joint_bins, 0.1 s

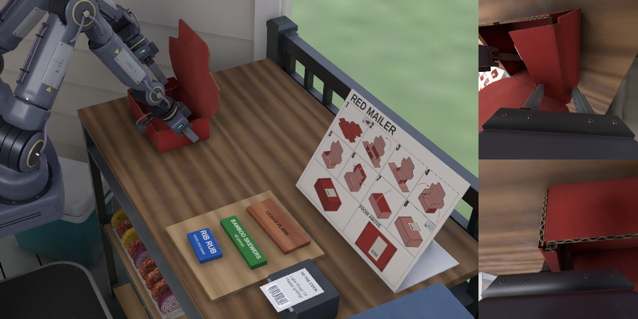R joints -41 55 -37 107 0 -2 19, 554 -102 885, 54 -1 -84, 1 100 0, 9. L joints -33 55 -57 99 -94 -58 106, 563 125 945, 37 -55 -75, 24 83 -50, 56. Torso joints 548. Base. Camera -72 -1542 2043, 37 69 -62, 88 -47 1

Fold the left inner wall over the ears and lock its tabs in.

128 128 128 128 128 128 128 21 116 130 123 132 126 141 136 118 128 128 128 128
